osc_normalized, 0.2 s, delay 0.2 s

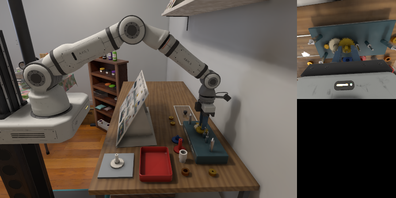R 742 -7 893, 0 0 -100, -2 -100 0, 26. Base. Camera 459 -706 1324, 4 92 -39, 100 -4 1

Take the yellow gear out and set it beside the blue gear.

[0.000, 0.000, 0.000, 0.000, 0.000, 0.000, 0.97, 0.000, 0.000, 0.000]
